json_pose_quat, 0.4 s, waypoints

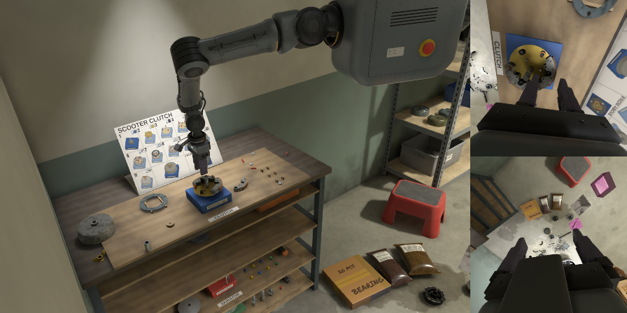R 453 -486 361, 0 0 -100, 0 -100 0, 94. L 253 583 138, 0 1 -100, 94 35 0, 39. Base. Camera -985 657 899, 85 -15 -50, -21 -98 -7
{"right": {"position": [0.453, -0.486, 0.361], "rotation": [0.000, -1.000, 0.000, 0.000], "gripper": 0.094}, "left": {"position": [0.253, 0.583, 0.138], "rotation": [0.002, -0.571, -0.821, -0.003], "gripper": 0.039}, "base": [0.000, 0.000, 0.000]}

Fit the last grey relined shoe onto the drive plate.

{"right": {"position": [0.453, -0.486, 0.362]}, "left": {"position": [0.258, 0.499, 0.121], "rotation": [0.001, -0.417, -0.909, -0.002], "gripper": 0.046}}
